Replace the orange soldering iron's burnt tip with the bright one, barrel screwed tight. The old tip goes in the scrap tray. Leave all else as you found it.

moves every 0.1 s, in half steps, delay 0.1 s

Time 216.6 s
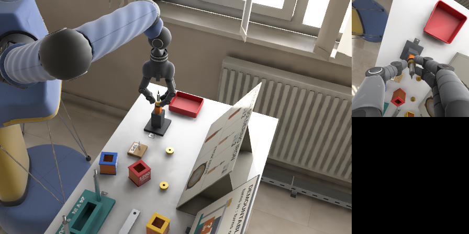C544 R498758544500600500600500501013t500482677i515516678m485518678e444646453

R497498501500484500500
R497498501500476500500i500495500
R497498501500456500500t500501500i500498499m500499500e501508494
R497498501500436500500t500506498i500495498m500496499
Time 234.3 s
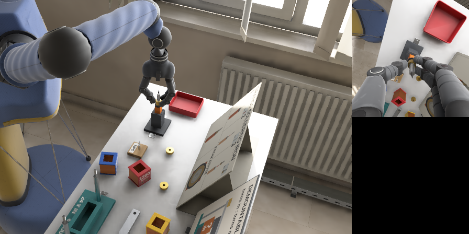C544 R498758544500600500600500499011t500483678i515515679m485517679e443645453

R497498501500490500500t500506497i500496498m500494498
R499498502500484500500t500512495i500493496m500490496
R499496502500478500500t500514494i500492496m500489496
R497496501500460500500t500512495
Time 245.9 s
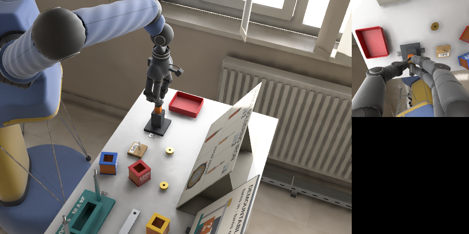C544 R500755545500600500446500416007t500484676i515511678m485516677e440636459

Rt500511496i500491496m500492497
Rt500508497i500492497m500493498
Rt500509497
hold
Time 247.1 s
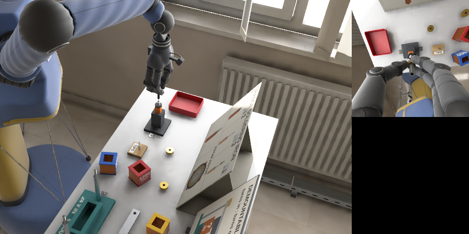C544 R500740544500600500445500417008t500483676i515511678m485516678e432630460

R528424472500544500500m500492497e478488501
R548456454500562500500t500511495i500491496m500491496e497504494
R561498439498574499500t500513495i500490496m500490496e517522487
R561540439497584501500i500489495e520518493
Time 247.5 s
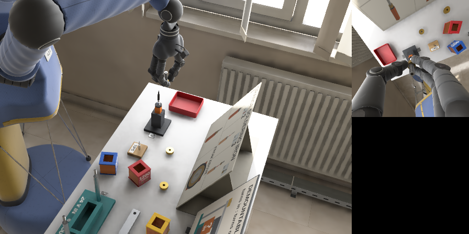C544 R511732533500600501411500454007t500484676i515511678m485516677e430631458

R552568447498590499500m500490496e525520494
R539582460497594498500e534538481
R527590470497596498500e542556471
R520596477498596499500e544564468
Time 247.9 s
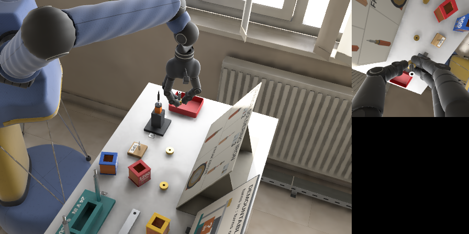C544 R519747525499600500401499514007t500484676i515511678m485516677e437638456

R515594483499594497500e542564469
R509588489498594496500e537560473
R503584495498592496500
R501576498499586497500
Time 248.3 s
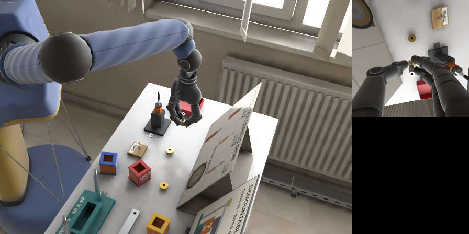C544 R522768522500600500434500575007t500484676i515511678m485516677e446650451

R501566498501580498500
R500558500501568498500
R497550501498556499500e521538487
R496538502498534499500e518534490
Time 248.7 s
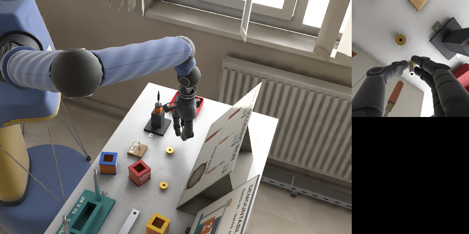C544 R523781521500600500480500598007t500484676i515511678m485516677e451657449

R499530502501512498500e512526491
R497522501t500512495i500491497
R497512501t500509497i500493498m500493498
R498504503500500500500
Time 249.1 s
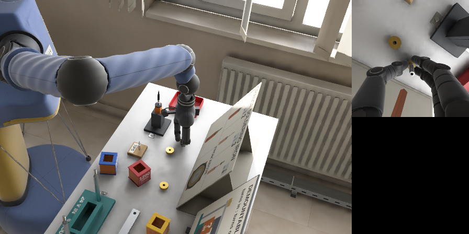C544 R523787521500600500485500599008t500484676i515511678m485516678e453661448

R498500503
Rt500509496i500492497
hold
Rt500508497i500493498m500494498
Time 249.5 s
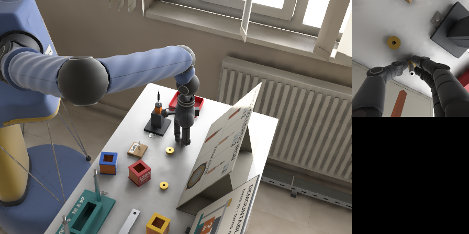C544 R523787521500600500486500599008t500484676i515511679m485516678e453661448

Rt500503499i500497499m500497499
Rt500499500i500501500m500501500
Rt500498500i500502500m500502500
Rt500497500i500503500m500503500
Rt500496500i500504500m500504500
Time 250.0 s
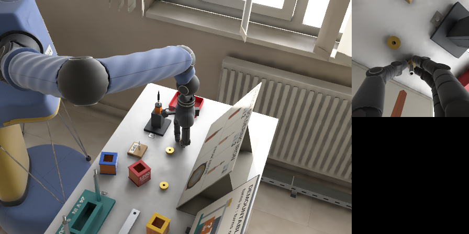C544 R523787521500600500486500599013t500481677i515513679m485518678e453661448

Rt500495500i500510499m500506500
Rt500498500i500508499m500503500
Ri500505500m500500501
Rm500499500
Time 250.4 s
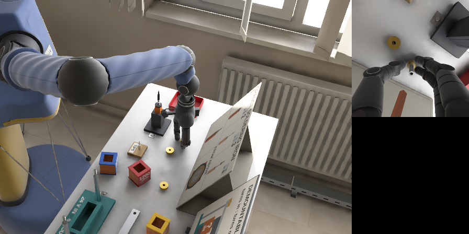C544 R523788521500600500486500599023t500477677i515521678m485523678e453661448

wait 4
R497496501
R497488501
R499476502
R499460502
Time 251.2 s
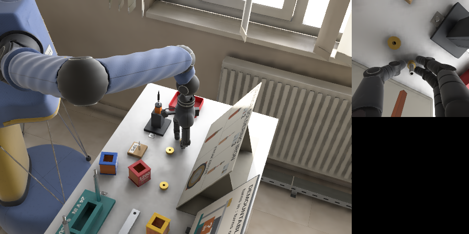C544 R523785521500600500486500599022t500477677i515522678m485522678e452660448

R499446502
R499430502
R498416503e476474502
R494404506e474470505
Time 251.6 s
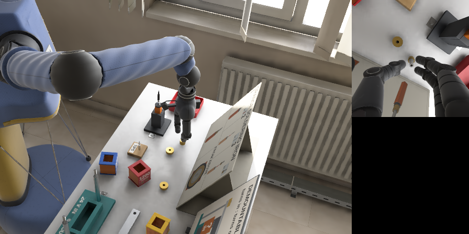C544 R523774521500600500486500599022t500477677i515522678m485522678e447654448

R491396507e472462509
R487392514
R481394521e462430533
R473400530e458426540
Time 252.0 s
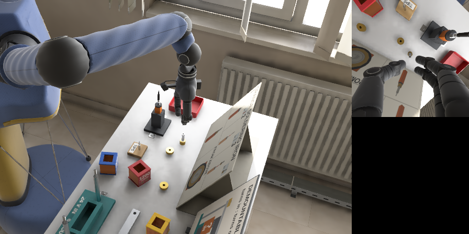C544 R521752523500600501485500599022t500477677i515522678m485522678e439642452

R463404539
R451420548
R442438559
R438474566
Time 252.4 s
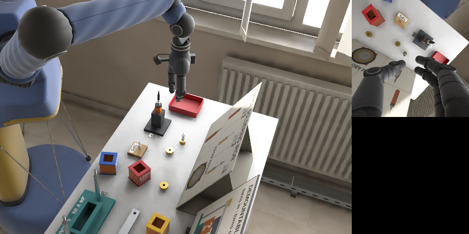C544 R510732534501600500485500599022t500477677i515522678m485522678e431631458

R437512568
R454548547e525518494
R478570522e534534485
R491572507502500501500e533538482
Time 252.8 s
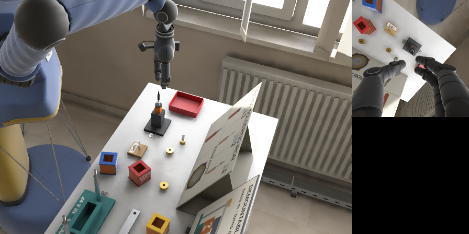C544 R501738544501600499485501599022t500477677i515522678m485522678e435632459

R496558502
R495538504
R495524504
R496512502
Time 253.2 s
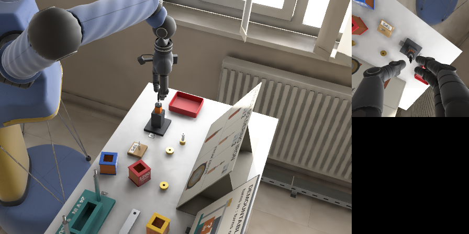C544 R501750544500600500485500599022t500477677i515522678m485522678e439636458

hold
hold
hold
Rt500505500i500494500m500495500
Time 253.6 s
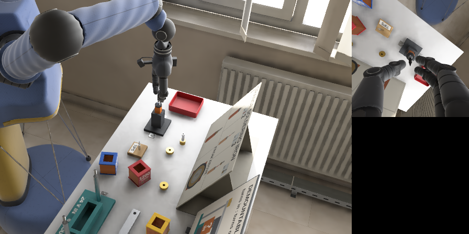C544 R501751544500600500485500599022t500477677i515522678m485522678e439637458

hold
Rt500505500i500494500m500495500
Rt500505500i500494500m500495500
Rt500505500i500494500m500495500
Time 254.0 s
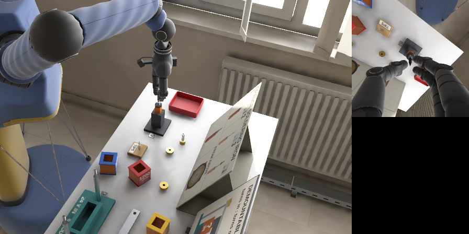C544 R501751544500600500485500599010t500484677i515515679m485516678e439637458

Rt500505500i500494499m500495500
Rt500505500i500494499m500495500
Rt500501500i500499500m500495500
Rt500501500i500499500m500498500
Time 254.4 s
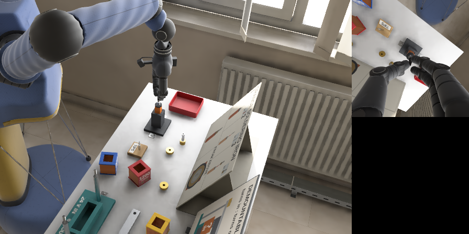C544 R501751544500600500485500599000t500487677i515511679m485509678e439637458

Rt500504498i500496498m500499499
Rt500507497i500494497m500498498
Rt500508496i500493497m500496498
R497494501
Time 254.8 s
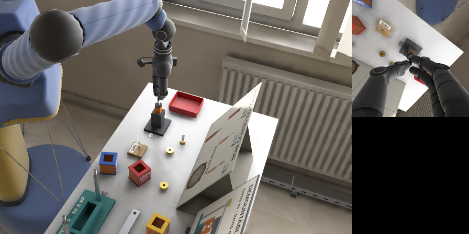C544 R501751544500600500485500599000t500490676i515511678m485506676e439637458

R497484501i500492497
R498472503t500506498
R498460503
R504452509500496500500
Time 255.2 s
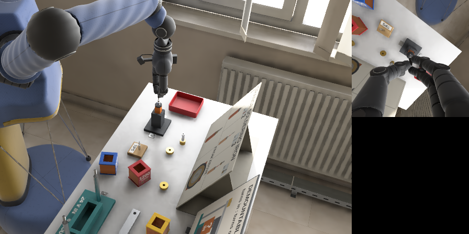C544 R501745544500600500485500599000t500490676i515511678m485506676e436635458

R522454527500490500500
R540468547500482500500e532478549
R556490563499478502500e553484564
R564510570500474500500e564490570
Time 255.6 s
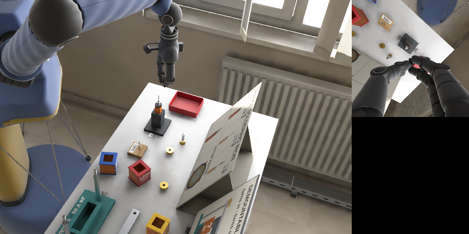C544 R511740555499600500471500596000t500490676i515511678m485506676e442629469

R561528570500470500500e567500567
R555544565501470498500
R548560556501468498500
R541572545501468498500e572542531
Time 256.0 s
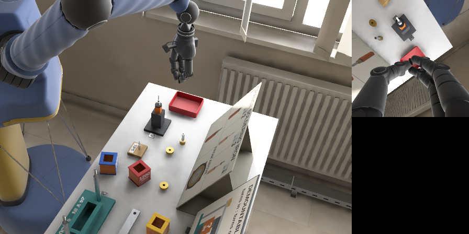C544 R523751567499600499450500587000t500490676i515511678m485506676e456630484

R530582536502468497500e576564509
R519584523504470498500e570574492
R509574512503472499500e559578482
R501558505501474498500e543564481
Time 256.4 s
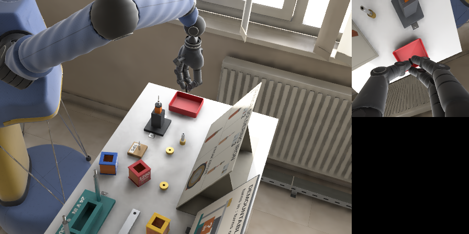C544 R528766572499600500434500575000t500490676i515511678m485506676e471643486

R498540503501478498500e528546484
R495522504501484498500e517530487
R496508502e510518492
hold
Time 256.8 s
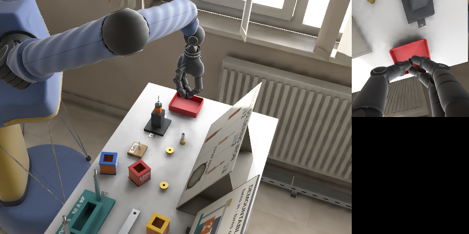C544 R528773572500600500425500567000t500490676i515511678m485506676e475649484

hold
Rt500505498i500491496
R499504502
R499516502
R496530502
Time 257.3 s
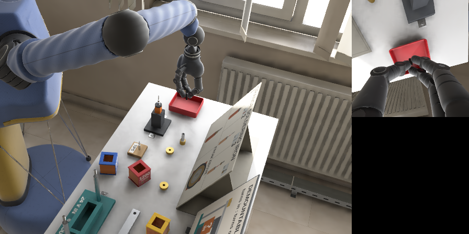C544 R528774572500600500426500567000t500490676i515511678m485506676e476650484

R496542502
R498544503
R499532502
R497518501
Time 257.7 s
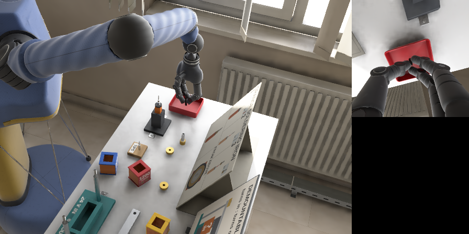C544 R528783572500600500426500567000t500490676i515511678m485506676e480654485

hold
hold
hold
hold
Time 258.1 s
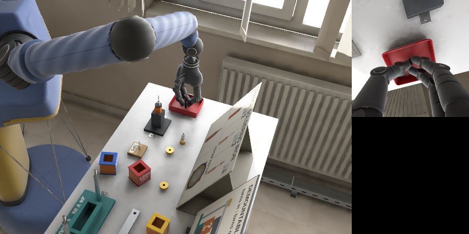C544 R528785572500600500426500567000t500490676i515510678m485506676e480655485

hold
Rt500503499i500494498
Rt500501500i500499500
Rt500499500i500501500m500501500
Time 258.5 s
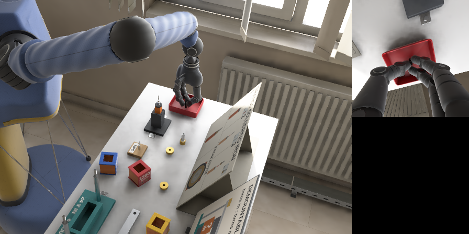C544 R528785572500600500426500567000t500490676i515511678m485506676e480655485

Rt500497500i500502500m500503500
Rt500496499i500503499m500505500
Rt500493500i500506500m500508501
Rt500493500m500509501
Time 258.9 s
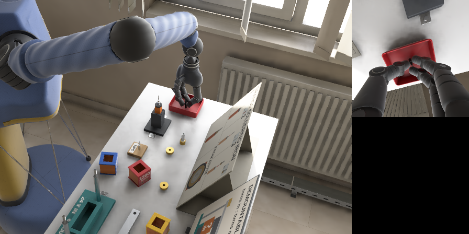C544 R528785572500600500426500567003t500486676i515514678m485509676e480655485

Ri500504500m500507502
Rm500505501
hold
hold
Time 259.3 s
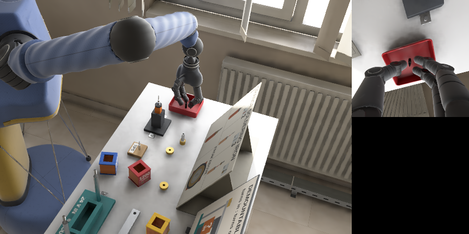C544 R528785572500600500426500567016t500480676i515518678m485518678e480655485

hold
R499494502
R499484502e499504495
R497470501e493498491
R497458501
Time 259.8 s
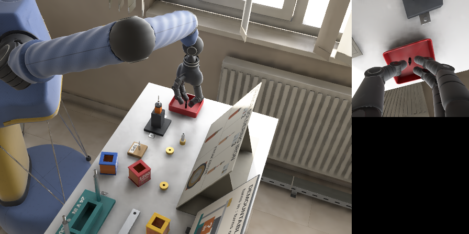C544 R528782572500600500426500567016t500480676i515518678m485518678e479654484

R497442501
R497428501500502500500
R495416497500506500500e470468492
R490406489498510499500e464468486
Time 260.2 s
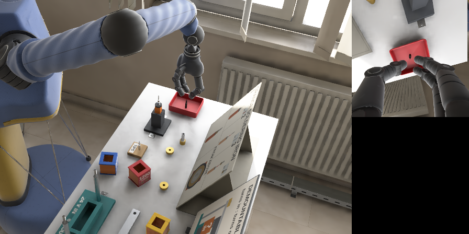C544 R528767572500600500427500568016t500480676i515519678m485518678e473647483

R483402481498512499500
R476404470499512502500
R470410459499512502500
R465418449499514502500e445480456
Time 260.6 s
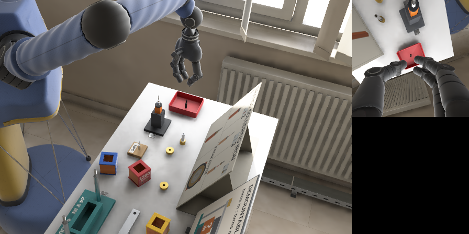C544 R522745564501600501434500575016t500480676i515519678m485518678e461639476

R458428441499516502500e444490449
R452440432497518501500e441496442
R448452426497518501500
R444464421499516502500
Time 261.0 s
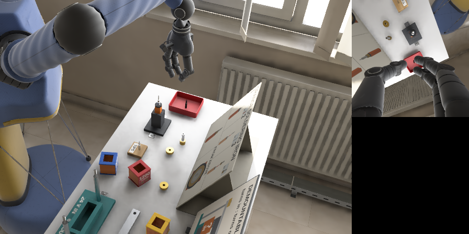C544 R512733549501600501445500583016t500480676i515519678m485518678e447637463

R444478418499518502500
R440494416497518501500e443534427
R441508419496518502500e443534432
R446520422496518502500e430514445
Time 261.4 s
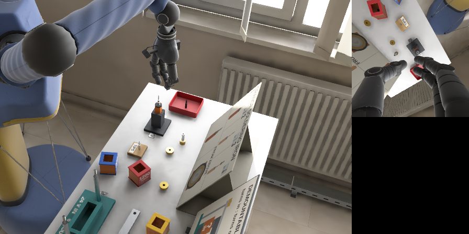C544 R501733533501600501455500589016t500480676i515519678m485518678e432643447

R449532429497516501500e418498459
R451546434497516501500e417492468
R454560436499518502500e423492473
R462572446499516502500e437488484
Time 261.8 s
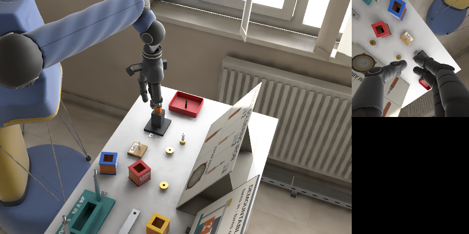C544 R490745516500600501468499595016t500480676i515519678m485518678e415642440

R469578458498516499500e456490493
R477576472498516499500e483512485
R484570484500514500500e505534475
R491560492500512500500e516538477
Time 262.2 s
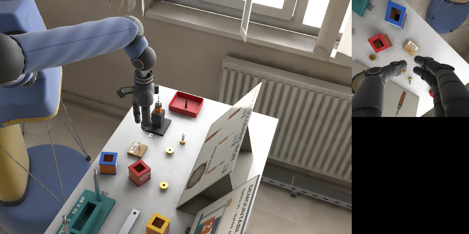C544 R486762510499600500478500598016t500480676i515519678m485518678e410643438

R495546497498512499500e517530482
R496530500498510499500e514522487
R496518502501508498500e508518491
R498506503e502512492
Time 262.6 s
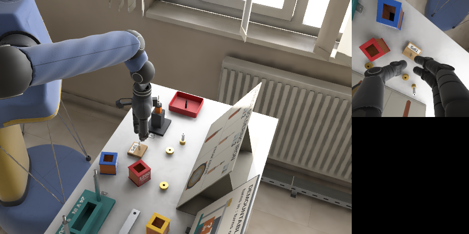C544 R486768510500600500485500599016t500480676i515519678m485518678e413647436

Re499508495
hold
hold
R497508501
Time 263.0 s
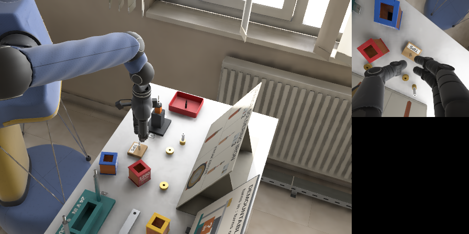C544 R486769510500600500485500599016t500480676i515519678m485518678e413647436

R497522501
R497536501
R497544501
R497542501
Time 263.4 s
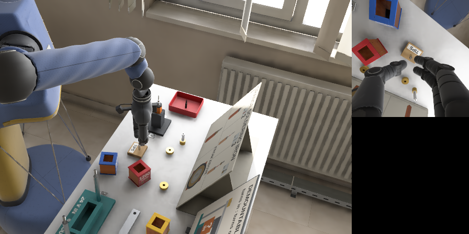C544 R486776510500600500485500599016t500480676i515519678m485518678e417650435

R496534502
R496522502
R497514501
R499504502
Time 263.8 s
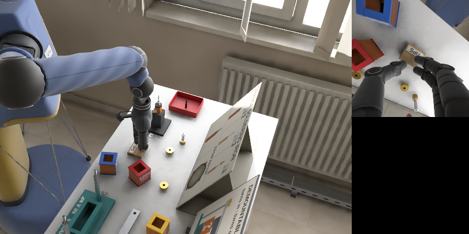C544 R486782509500600500485500599016t500480676i515519678m485518678e420653434

hold
hold
hold
R497498501t500504500i500495500m500496500
hold
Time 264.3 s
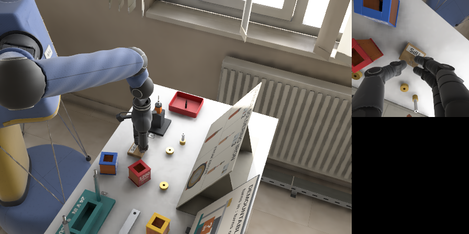C544 R486783509500600500485500599014t500481676i515518678m485518678e420653434

Ri500495500m500496500
Rt500504500i500495500m500496500
Ri500495500m500496500
Rt500504501i500495500m500496501
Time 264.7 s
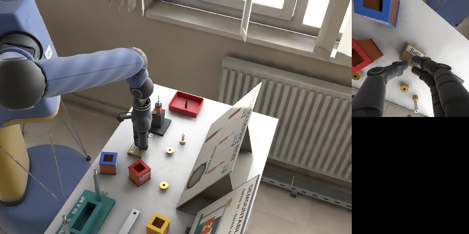C544 R486783509500600500485500599004t500486676i515511678m485512678e420653434

Rt500504500i500499499m500495500
Rt500499500i500498499m500498500
Rt500502499i500496499m500499499
Rt500505498i500493498m500498498
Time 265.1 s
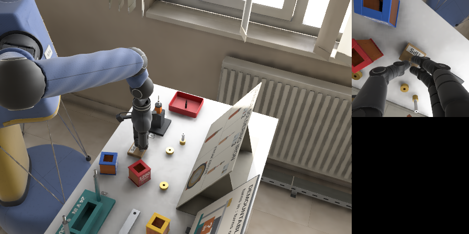C544 R486783509500600500485500599000t500487676i515510679m485509678e420653434

Rt500507497i500493497m500496498
Ri500493497
R499492502t500506498i500492497m500497499
R499482502
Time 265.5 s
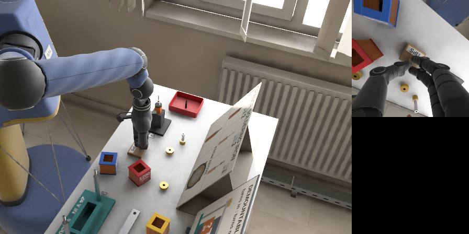C544 R486782509500600500485500599000t500490676i515510678m485505676e420653434

R498468503t500504498m500499500
R498456503
R498442503t500502499i500493498m500501501
R500430504t500501500i500495498m500502501e473482503
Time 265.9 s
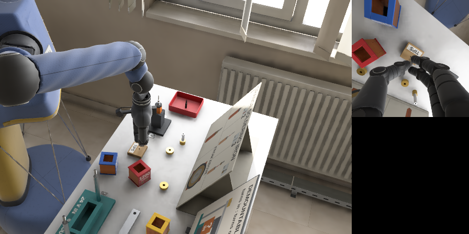C544 R486772510501600501485500599000t500489676i515510679m485506677e415649435

R502418508501500503500
R506408517t500503499i500494498m500501500
R509402524501502503500t500504498m500500499
R512404535502500504500t500505498i500493497m500499499
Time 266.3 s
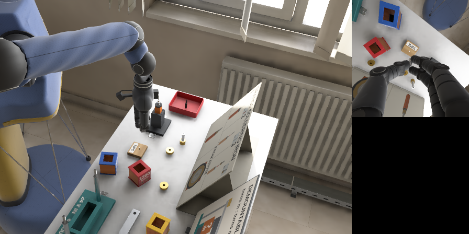C544 R487755513499600501486499599000t500489676i515510679m485506677e409640439

R518410545t500505498m500498499
R525420556503500502500t500506498i500492497
R529434566
R531448574503500502500
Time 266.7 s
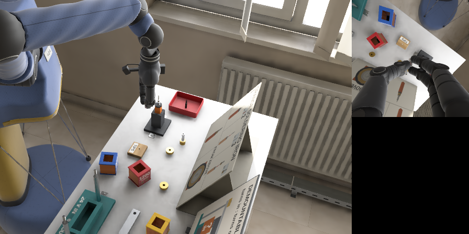C544 R493736526498600503485497599000t500490676i515510679m485505676e411629451

R530466575503500502500i500491496m500499500
R529486573503500502500e554494531
R525504561503500502500e565524508
R518520548504500500500e560534496
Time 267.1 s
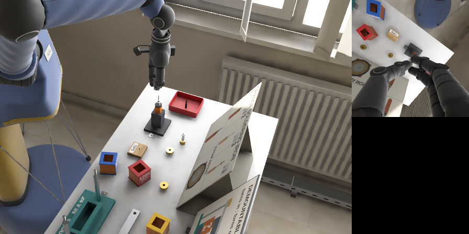C544 R499734539496600504485495599000t500490676i515510679m485505676e423626460

R512528530504500500500e543528493
R504530516
R498526508t500504498i500492497
R497518505t500502499i500494497m500502500
